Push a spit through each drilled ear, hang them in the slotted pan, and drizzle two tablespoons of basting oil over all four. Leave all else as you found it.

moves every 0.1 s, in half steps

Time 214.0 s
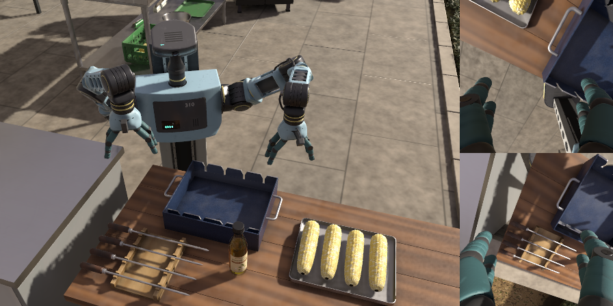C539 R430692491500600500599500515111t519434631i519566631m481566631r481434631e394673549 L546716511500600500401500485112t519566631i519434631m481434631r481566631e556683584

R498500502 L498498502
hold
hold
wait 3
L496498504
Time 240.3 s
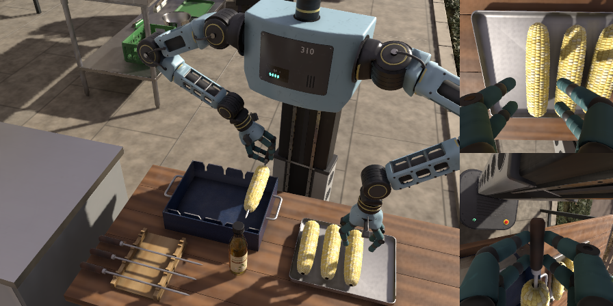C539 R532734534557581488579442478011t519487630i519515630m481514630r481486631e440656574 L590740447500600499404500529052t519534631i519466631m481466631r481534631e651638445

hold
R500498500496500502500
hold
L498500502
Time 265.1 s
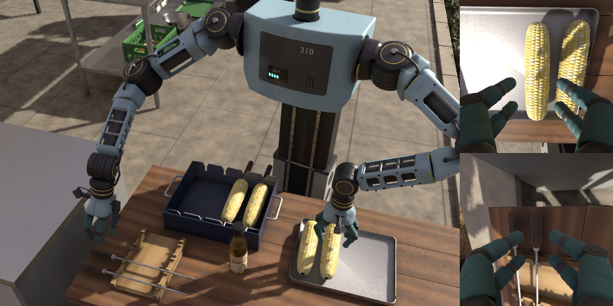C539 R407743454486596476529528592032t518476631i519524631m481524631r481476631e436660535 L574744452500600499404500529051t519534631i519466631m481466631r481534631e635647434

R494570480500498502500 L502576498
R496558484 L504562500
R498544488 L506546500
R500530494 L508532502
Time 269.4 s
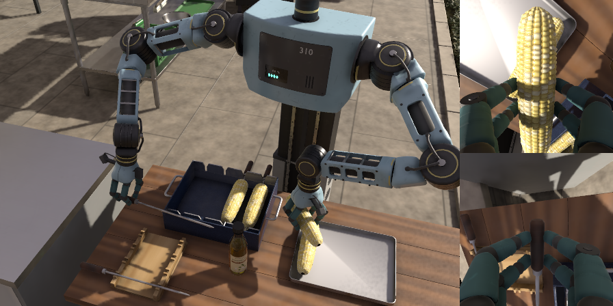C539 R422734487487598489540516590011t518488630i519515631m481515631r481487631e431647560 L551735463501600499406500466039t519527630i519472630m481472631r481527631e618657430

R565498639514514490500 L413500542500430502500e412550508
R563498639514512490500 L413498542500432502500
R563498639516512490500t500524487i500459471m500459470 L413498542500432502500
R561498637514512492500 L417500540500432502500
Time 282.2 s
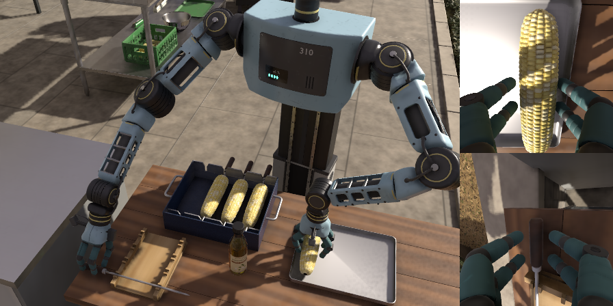C539 R403756439480589459527546585032t519476631i519524631m481524631r481476631e447667518 L560758455500600500404500529052t519534631i519466631m481466631r481534631e618659431

hold
hold
Rt500505500i500496500m500495500r500506500 Lt500495500i500505500m500505500r500495500
hold
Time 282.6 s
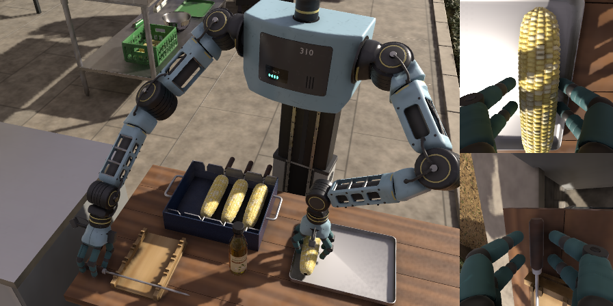C539 R402757438480589459527546585030t519477631i519523631m481523631r481477631e448667516 L560759455500600500404500529050t519533631i519466631m481466631r481533631e618659431

Rt500505500i500496500r500506500 Lt500495500i500505500m500505500r500495500
Rt500505500i500496500m500495500r500506500 Lt500502500i500505500m500505500r500495500
Rt500505500i500496500m500495500r500506500 Li500502500m500501500r500499500
Rt500505500i500496500m500495500r500506500 Lt500496500i500505499m500505499r500495499
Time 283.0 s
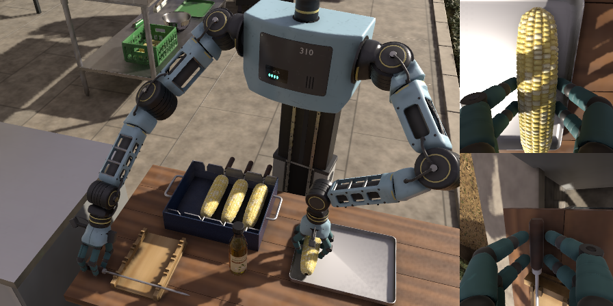C539 R402757438480589459527546585018t519484631i519518631m481517631r481484631e448667516 L560759455500600500404500529045t519532631i519471631m481470631r481530631e618659431

Rt500505500i500496500m500501500r500501499 Lt500491499i500511498m500510498r500489498
Rt500501500i500499500m500498499r500503499 Lt500489498i500515496m500515496r500484496
Rt500511495i500482493m500481492r500519491
Rt500521488i500467481m500465480r500534480
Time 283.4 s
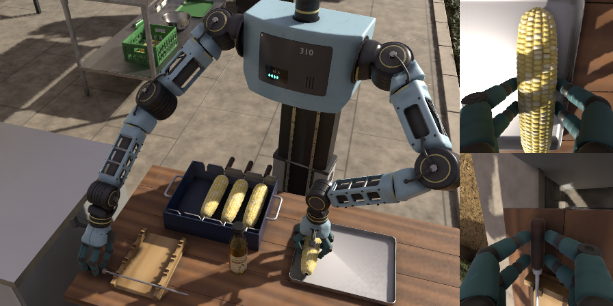C539 R402757438480589459527546585014t519486631i519517631m481517631r481486631e448667516 L560759455500600500404500529039t519528631i519473631m481472631r481528631e618660431

Rt500527483i500459471m500458471r500541470
Lm500513497
Rt500525485i500460472
hold
Rm500459471
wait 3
R502496504
L500496502
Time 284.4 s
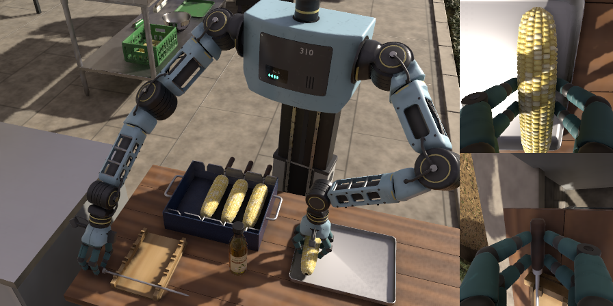C539 R402757438480589459527546585011t519488629i519516630m481516631r481488631e448667516 L560759455500600500404500529039t519528630i519473631m481473630r481528631e618660431

hold
R502496504
hold
hold
hold
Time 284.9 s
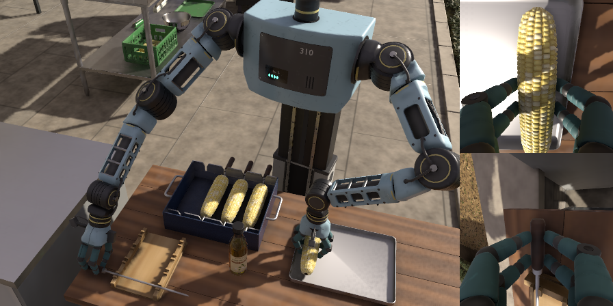C539 R402757438479589459527546585011t519488629i519516631m481515631r481488631e448667517 L560759455500600500404500529039t519528630i519473631m481473630r481528631e618659431

R504470502 L502474502e502482492
R504440504t500524486i500460471 L502448502
R506402512500502498500 L500412502500498500500
R511382528502502498500 L496390506500494500500
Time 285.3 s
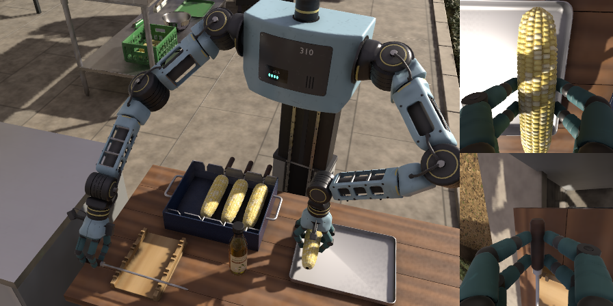C539 R402747439479589459528546585011t519488629i519516630m481515631r481488631e442664523 L560749455500600500404500528039t519528630i519473631m481473630r481528631e619656430

R529396567508504496500 L482390514500478500500
R546426605514508494500 L468408521500462500500
R559462637520510490500e462448611 L451444529500446500500
R565482649522512488500e474448606 L443472533500436500500
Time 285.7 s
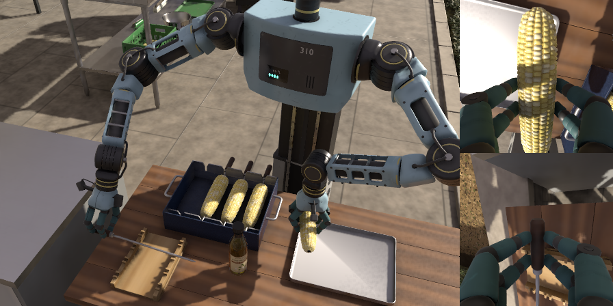C539 R410735456480592467532538587011t519488629i519516630m481515631r481488631e433654541 L554735459500600500400500506039t519528630i519473631m481473630r481528631e620652429

R567494655524512488500e484448600 L439492537500432500500
R569498657524512488500e492450594 L439498537500432500500
R569498657524512488500e496444586 L441500537500432500500
R569498657524512488500 L441500535500432500500
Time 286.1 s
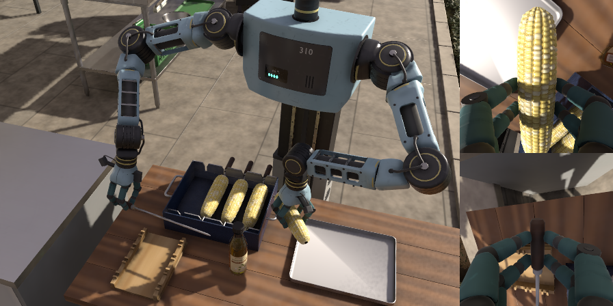C539 R421734482483597481541525588011t519488629i519516630m481515631r481488631e431645559 L543735465501600500406500466039t519528630i519473631m481473630r481528631e610659429

R569498655522512486500 L441500535500430502500
R569498657522512486500 L441500535500430502500
R569498655522512486500 L441500537500430502500e443538525
R567498653524510486500 L443500535500434502500
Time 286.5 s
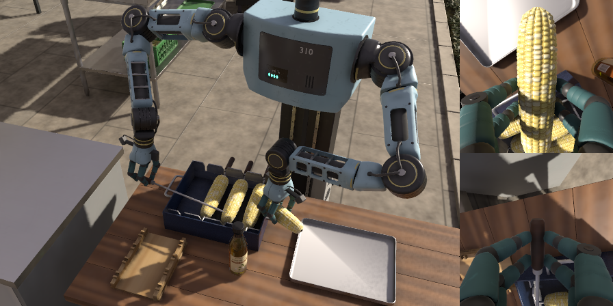C539 R432734509489599494548511587011t519488629i519516630m481515631r481488631e432634571 L533735471500600500428500431039t519528630i519473631m481473630r481528631e600667433

R559498633520510488500 L451498531500442502500
R548498607516508490500 L462498523500454502500
R531498567510506494500 L478498516500472500500
R517498532506502496500 L490498506500486500500
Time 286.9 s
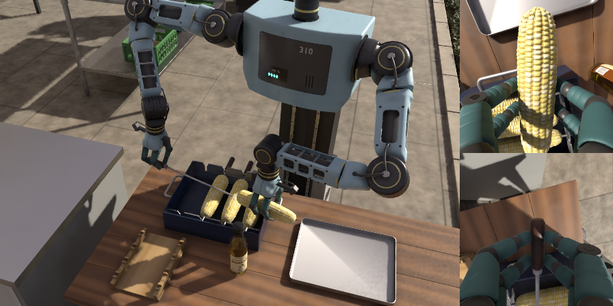C539 R439734526493600502552502585011t519488629i519516630m481515631r481487631e435625578 L526736474501600500447500415039t519528630i519473631m481473630r481528631e593671437

L500498502
hold
hold
Rt500524487m500459470r500539471
hold
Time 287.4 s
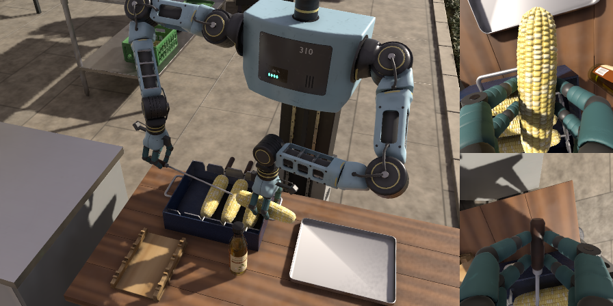C539 R440734526494600503552500585011t519488629i519516630m481515631r481487631e435625578 L526736474500600500448500414039t519528630i519473631m481473630r481528631e592672438

R504500500
L504500500
R504500498
hold
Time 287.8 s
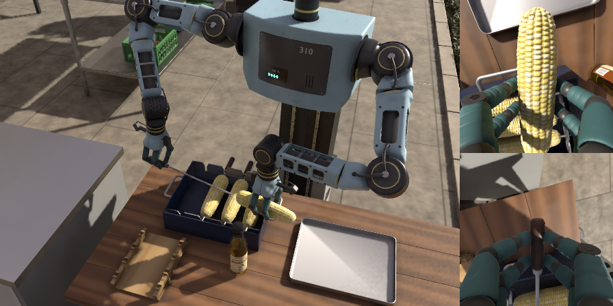C539 R440734526494600503552500585011t519488629i519516630m481515631r481487631e435625578 L526736474500600500448500414039t519528630i519473631m481473630r481528631e593672438

hold
L504498502
hold
R504498500
R508498496 L502498500
R512498492500498500500
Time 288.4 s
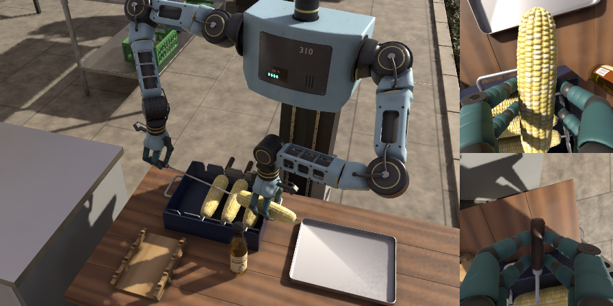C539 R440734526494600503552500585011t519488629i519516630m481515631r481487631e435626578 L526736474500600500448500414039t519528630i519473631m481473630r481528631e593672438

R514498490
R516498490 L502498500
R520498490
R522498490 L498498502
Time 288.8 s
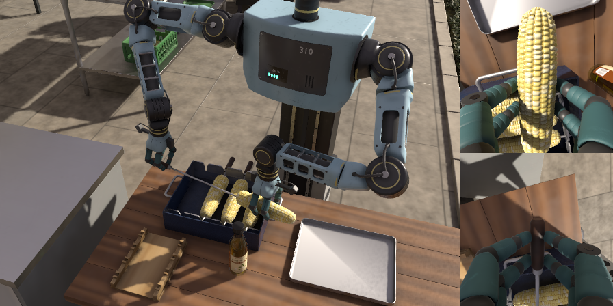C539 R443734524494600504551500586011t519488629i519516630m481515631r481487631e434627577 L526736474500600500448500414039t519528630i519473631m481473630r481528631e593672438

R522498490 L492498508
R524498488 L482498514
R530498485 L470498521
R540498477 L457498529500500502500
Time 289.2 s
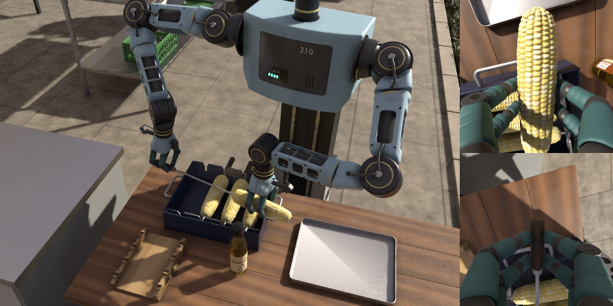C539 R447734522494600503551500586011t519488630i519516630m481515631r481487631e434629576 L522736476501600500448500414039t519528630i519473631m481473630r481528631e589672439

R551498471 L445498535
R559498467 L437498541
R565498463 L431496545
R565498465t500523488i500460470 L433496545
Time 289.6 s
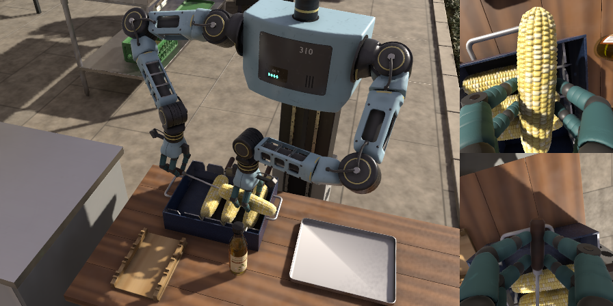C539 R456734516494600504551500586011t519488630i519515630m481515631r481487631e433636572 L511736483500600500448500414039t519528630i519473631m481473630r481528631e578674444

R561498465 L435496543
R553498471 L445496535
R540498477 L457496527
R528498487 L474498517t500496499i500507499m500506499r500493499
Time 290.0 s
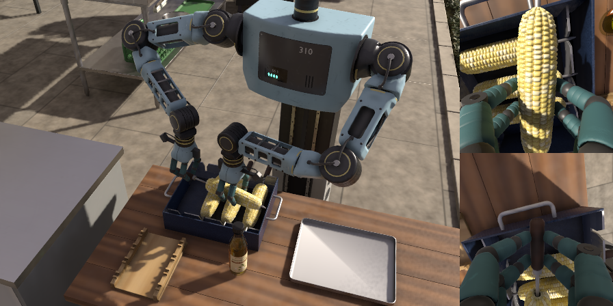C539 R464734511494600504551500586011t519488630i519515630m481515630r481487631e432643567 L502736489500600500448500414039t519528630i519473631m481473630r481528631e568674450

R516500492 Lt500501500i500501500m500501500r500501500
Lt500502500i500498500m500498500r500502500
Lt500504500i500496500m500496500r500504500
L504498502t500508500i500490500m500491500r500508500
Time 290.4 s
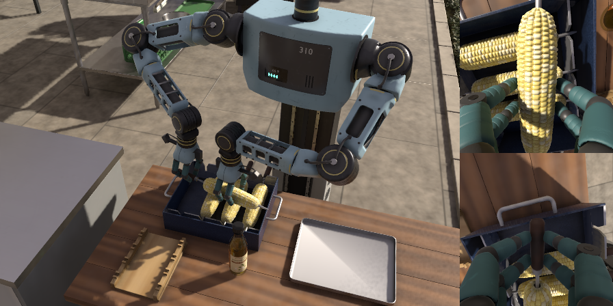C539 R465734510494600504551500586011t519488630i519515630m481515631r481487631e432645565 L501736490500600500448500414046t519532631i519469631m481469631r481532631e567674452

Lt500509500i500489500m500490500r500509500
Li500492500r500506500
R504496502 Lt500502500i500497500m500497500r500502500
hold
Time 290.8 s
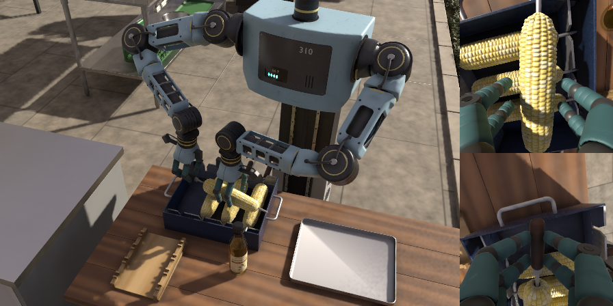C539 R465734510493600504551500586011t519487630i519515630m481515631r481487631e432645565 L501736490500600500448500414062t519539631i519461631m481461631r481538631e567674452

Li500501500
hold
hold
L502476500
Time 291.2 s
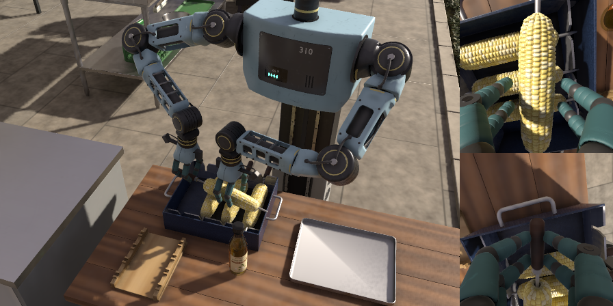C539 R465734510493600504551500586011t519487630i519515630m481515631r481487631e432645565 L501736490500600500448500414061t519539631i519462631m481461631r481538631e567674452

R504498502498502496500 L506450498t500506500i500494500m500494500r500506500
R508498512500512494500 L522424484t500510500i500490500m500491500r500510500
R513498526502526492500 L547418467m500491500
R521496544506544488500 L579436442
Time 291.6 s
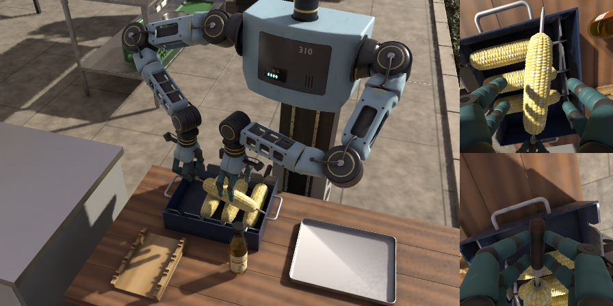C539 R466735513496600506559498581011t519487630i519515630m481515631r481487631e432644566 L505724486499600500448499414078t519548631i519453631m481454631r481547631e569672447

R527496557508556484500 L604462422
R529494565510564482500 L620482410m500499500
R531496569508566480500 L626488406
R529496571508566480500 L626490406
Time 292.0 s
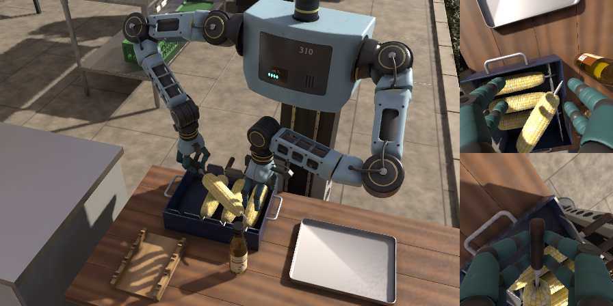C539 R471734524508599511583487554011t519487630i519515630m481515631r481487631e433639571 L524720471499600500448499414080t519548631i519452631m481452631r481548631e588669436

R529498573506566480500 L626490406
R527498571504566480500 L624492408
R529498571500568478500 L622490408
R529498571498568478500 L608492420
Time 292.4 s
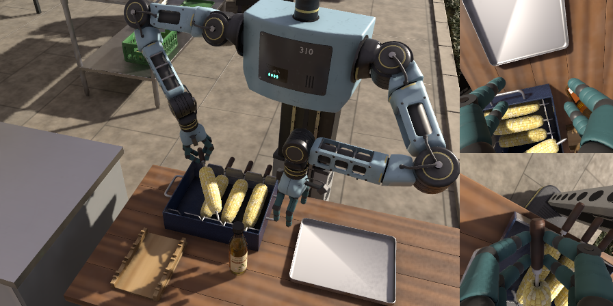C539 R476734536523597508595476517011t519487630i519515630m481515630r481487631e434628577 L544719456499600500448500414080t519548631i519452631m481452631r481548631e614661431

R529498573496566478500 L587494436
R527504573496566480500e518446522 L555496461
R525514569496562482500e514468516
R519544550496546486500e504514508
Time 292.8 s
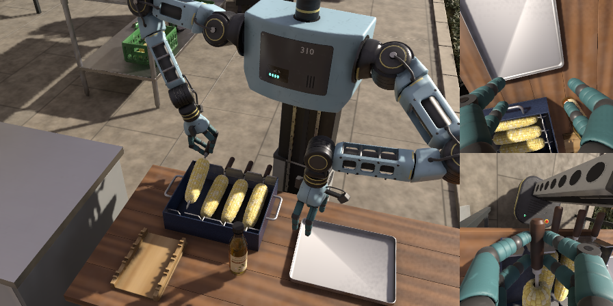C539 R480736547535594495592465481011t519488630i519515630m481515630r481487631e437619581 L553718449499600500448500414080t519548631i519452631m481452631r481548631e627654433

R513568530496528492500
R508576512
R504564504
R502548500
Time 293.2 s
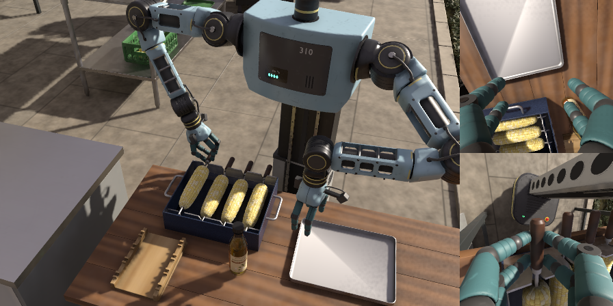C539 R481748550537592492589462473011t519487630i519515630m481515630r481487631e436629579 L552718449500600500448500414080t519548631i519452631m481452631r481548631e627654433

R502538500
R500530500
R500522502
R500512502
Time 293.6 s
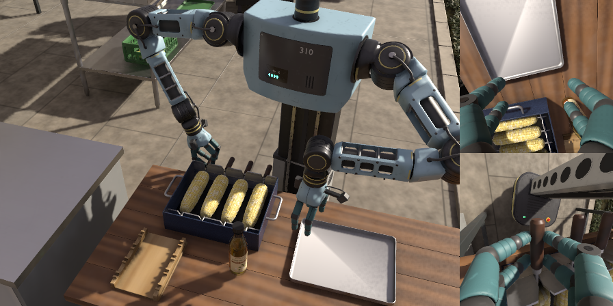C539 R481754550537593492589462473011t519487630i519515630m481515630r481487631e435635577 L553718449500600500448500414080t519548631i519452631m481452631r481548631e627654433

R500504500r500541470
hold
R500500500498500500500
hold
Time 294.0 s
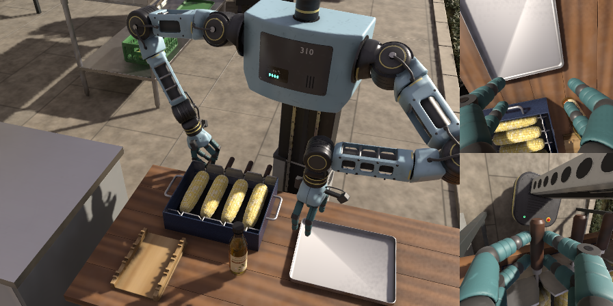C539 R481754550537593492589462474011t519487630i519515630m481515630r481487631e435635577 L553718449500600500448500414080t519548631i519452631m481452631r481548631e627654433

hold
hold
hold
hold
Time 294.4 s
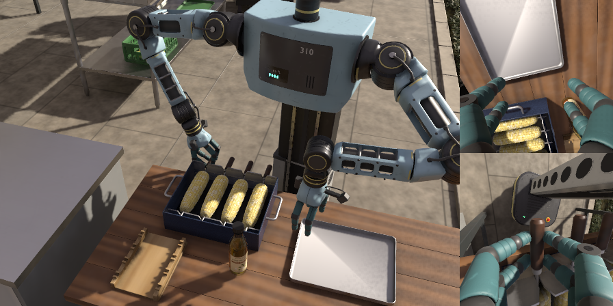C539 R481754550537592492589462474011t519487630i519515630m481515630r481487631e435635577 L553718449500600500448500414080t519548631i519452631m481452631r481548631e627654433

hold
hold
hold
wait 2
Rt500512495i500477488m500476488r500524488 L500500492504500508500
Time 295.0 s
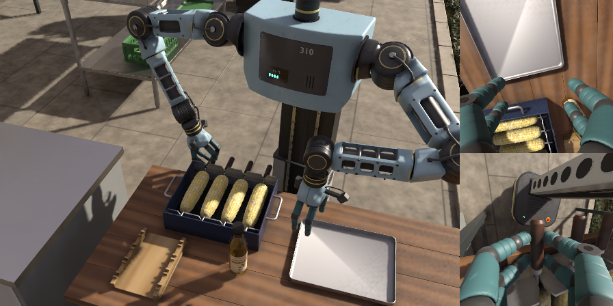C539 R481754550537592492589462474011t519487630i519515630m481515630r481487631e435635577 L553718449500600500448500414080t519548631i519452631m481452631r481548631e627654433

R500498500t500499500i500499500m500501500r500501500 L498500484512500520500
R494482502t500498500i500502500m500502500r500498500 L497502474519498534500
R488462504t500499500i500501500m500501500r500499500 L495504468525498545500
R486428500500500502500t500498500i500502500m500501500r500498500 L495504462527498551500
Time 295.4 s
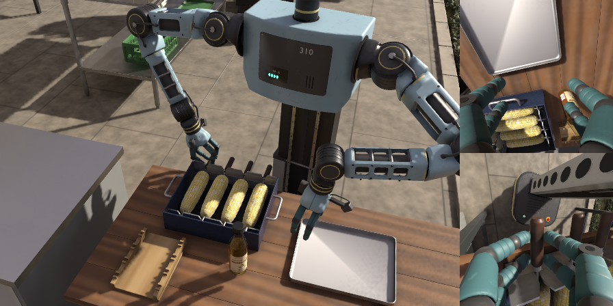C539 R480752550537592491589462474015t519485630i519517630m481517631r481484632e435632578 L551719446484598509449500414080t519548631i519452631m481452631r481548631e635651436

R488406488500500504500t500494500i500506500m500506500r500492499 L493502460527498555500
R501408448502500508500t500487501i500512501m500512500r500486500 L493502458529498557500
R512428404502498514500t500488501m500511500 L493504458529496557500
R521450368504498518500t500491501m500508500r500492500 L493506456529496555500
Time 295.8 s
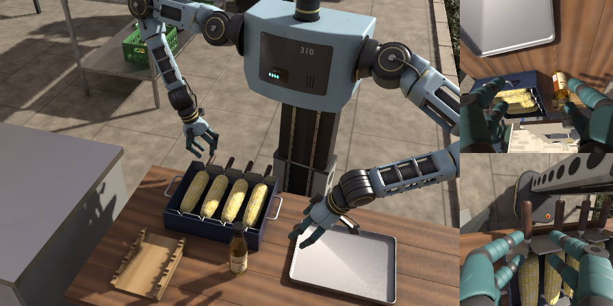C539 R479737543533594492590466474035t519474631i519526631m481526631r481474632e437622581 L549719440455586526449499414080t519548631i519452631m481452631r481548631e644646441

R523464350504498522500i500504500 L491506454529496555500
R521470344504500524500 L491506454529496555500
R523470344504500524500 L489506456529496555500
R523470346504500524500 L489506458529496555500
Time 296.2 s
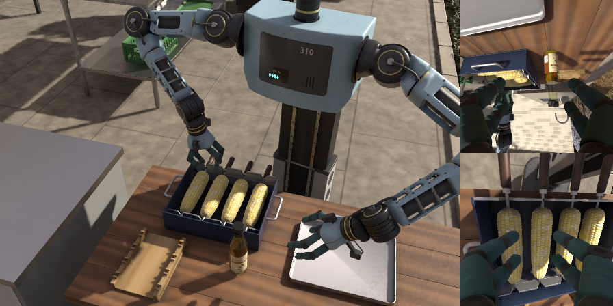C539 R483732517521598495594479474043t519470631i519530631m481529631r481470631e433637572 L547720432432562538451499413080t519548631i519452631m481452631r481548631e645650443

R523470346504500522500 L489506462529498555500
R525470348504498522500e507596348 L489506462529498555500
R523472350504498522500e519578340 L489506464527498553500
R523474370504498520500 L489506468525498547500
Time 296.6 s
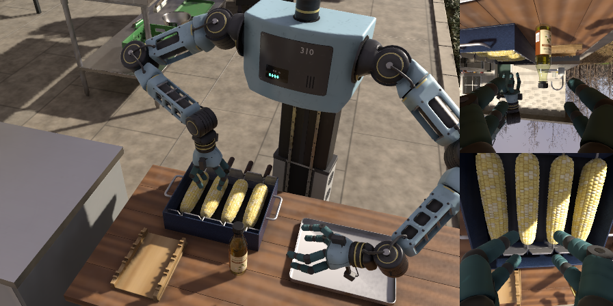C539 R486727491508600498596492474043t519470631i519530631m481530631r481470631e433655547 L544720425416531545452500412080t519548631i519452631m481452631r481548631e638661444

R518480396502500516500 L492504476519498536500
R511486438500500510500 L494502488512498522500
hold
R502498498
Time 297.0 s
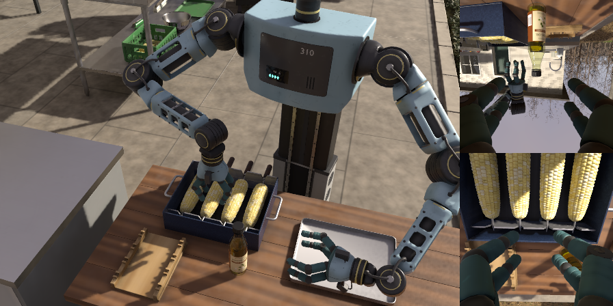C539 R488724476500600500597500474043t519470631i519530631m481530631r481470631e436660533 L543721421412512547453500412080t519548631i519452631m481452631r481548631e631668444

hold
R500500504500500500500
hold
hold
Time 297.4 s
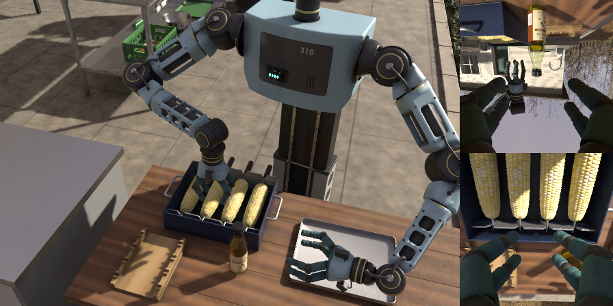C539 R488724477500600500597500474043t519470631i519530631m481530631r481470631e436660532 L543720422412512546453499412080t519548631i519452631m481452631r481548631e631668444

hold
hold
R498500504
R496500504 L498498504
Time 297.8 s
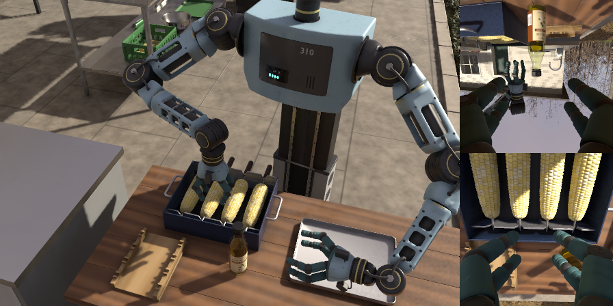C539 R488724477500600500597500474043t519470631i519530631m481530631r481470631e436660533 L543720422412512546453499412080t519548631i519452631m481452631r481548631e631668444

hold
hold
hold
hold
B501496499
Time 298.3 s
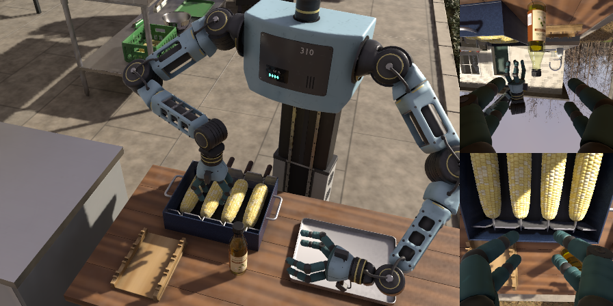C539 R488724477500600500597500474043t519470631i519530631m481530631r481470631e436659533 L543720422412512546453500412080t519548631i519452631m481452631r481548631e631668444

B500485499
B500470498
B499459498
B500458497
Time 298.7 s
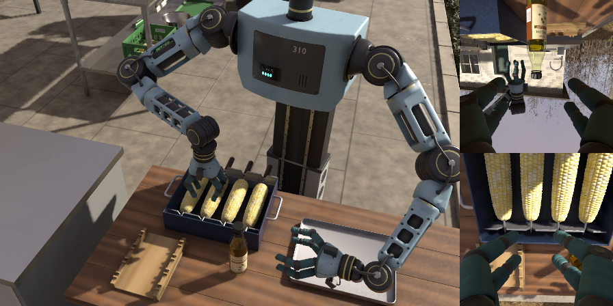C539 R479724481500600500596500474043t519470631i519530631m481530631r481470631e427659539 L534721426412512547453500412080t519548631i519452631m481452631r481548631e621668449

B500467498
B500483499
hold
hold
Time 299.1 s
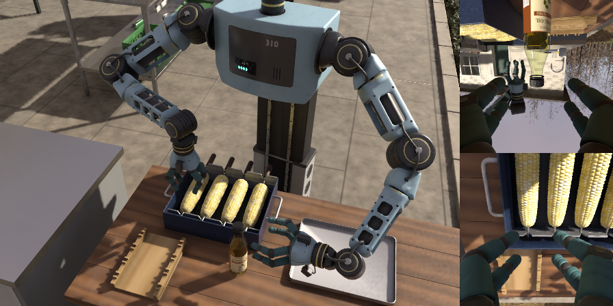C539 R469725487501600499596499473043t519470631i519530631m481530631r481470631e420660543 L523720432413513547452499412080t519548631i519452631m481452631r481548631e613668453

hold
hold
hold
hold
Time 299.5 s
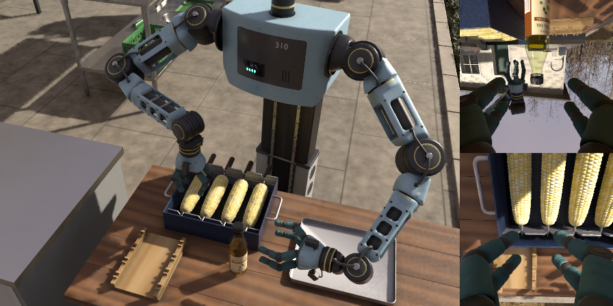C539 R471724486500600500596500473043t519470631i519530631m481530631r481470631e420659543 L526720431413512547452499412080t519548631i519452631m481452631r481548631e614668452

L498498504
hold
hold
hold
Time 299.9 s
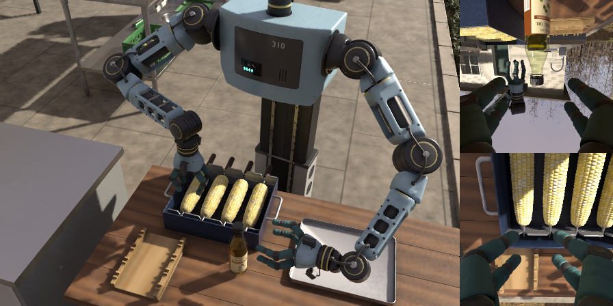C539 R471724486500600500596500473043t519470631i519530631m481530631r481470631e420659543 L526720431413512547452500412080t519548631i519452631m481452631r481548631e613668453

hold
hold
R484490478 L498504504
R471478447 L500510502
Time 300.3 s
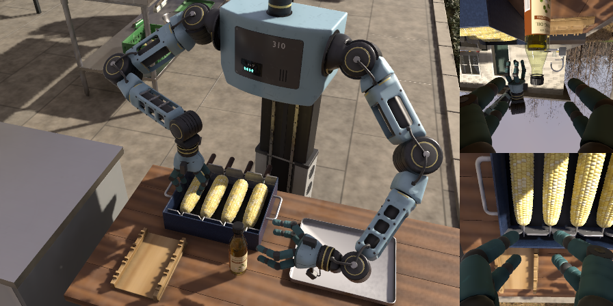C539 R470724486500600500596500473043t519470631i519530631m481530631r481470631e420659543 L525720431413513547452499412080t519548631i519452631m481452631r481548631e613668453

R452464409 L502520502
R438456383500498500500 L500526500
R433450365 L500530502
R437448357 L498530502
